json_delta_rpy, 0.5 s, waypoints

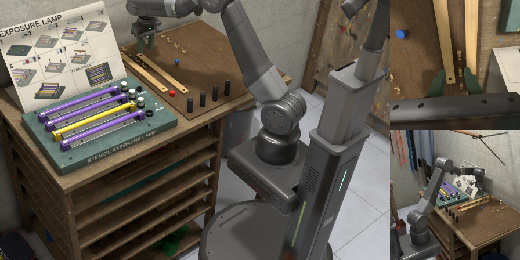R 693 115 92, 10 0 -99, -1 100 0, 34. Base. Camera -714 1057 1135, 57 -50 -65, -62 -78 5

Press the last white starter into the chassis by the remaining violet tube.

{"arm": {"position": {"x": 138.3, "y": -105.8, "z": -11.0}, "rotation": {"roll": 0.1, "pitch": -3.9, "yaw": -0.4}}, "base": {"forward": -0.1, "left": 0.0, "turn_left": 0.0}}
